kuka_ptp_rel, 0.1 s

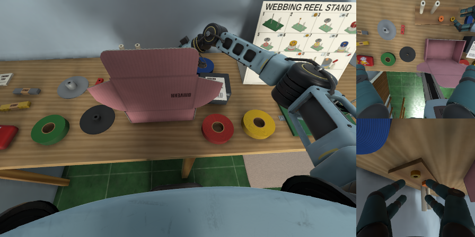R joints 74 23 -78 57 -77 46 51, 675 -34 867, 36 64 -68, -87 49 1, 39, tips 19 -28 131, 19 27 131, -19 27 131, -19 -27 131. L joints 135 32 -109 65 -58 111 -56, 500 223 1181, 0 0 -100, 0 -100 0, 112, tips 19 94 113, 19 -95 113, -19 -95 113, -19 95 113. Torso joints 622. Base. Camera 120 -6 1304, 49 -4 -87, -9 -100 0

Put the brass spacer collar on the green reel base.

R: PTP_REL {A1 -0.38, A2 -1.48, A3 0.20, A4 -2.17, A5 0.29, A6 -0.19, A7 -1.22}
L: PTP_REL {A1 0.03, A2 0.02, A3 0.01, A4 0.06, A5 0.01, A6 0.00, A7 0.04}
